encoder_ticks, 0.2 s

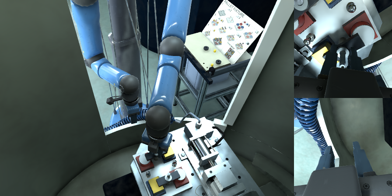R joints -9 -14 126 0 -112 -69, 331 -177 372, 0 0 -100, 98 -21 0, 39. L joints -40 54 42 0 -96 -11, 569 -189 458, 0 0 -100, -78 -63 0, 24. Torso joints 806. Base. Camera 895 -401 1252, -56 30 -78, 47 88 0
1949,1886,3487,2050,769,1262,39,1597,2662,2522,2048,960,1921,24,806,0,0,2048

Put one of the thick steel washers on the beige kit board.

1949,1886,3488,2050,768,1262,39,1597,2661,2543,2048,942,1921,12,806,0,0,2048
